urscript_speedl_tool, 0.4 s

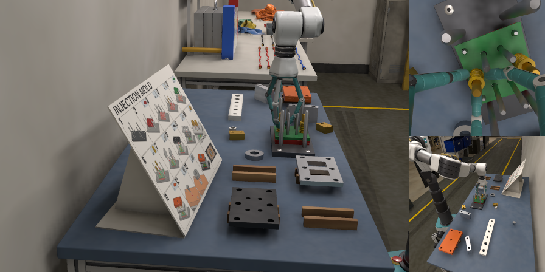R 235 467 1467, 0 100 0, 56 0 -83, 23, tips 0 -19 199, 16 9 199, -15 8 199. Base. Camera 532, 0 33 94, 100 -1 0

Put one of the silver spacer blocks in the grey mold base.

speedl(in_tool([0.000, 0.000, 0.000, 0.00, 0.00, 0.00]), a=5)
rq_move(213)
set_thumb([0.000, -0.004, 0.000])
set_index([0.002, 0.002, 0.000])
set_middle([-0.003, 0.002, 0.000])
set_base([0.000, 0.000, 0.000])
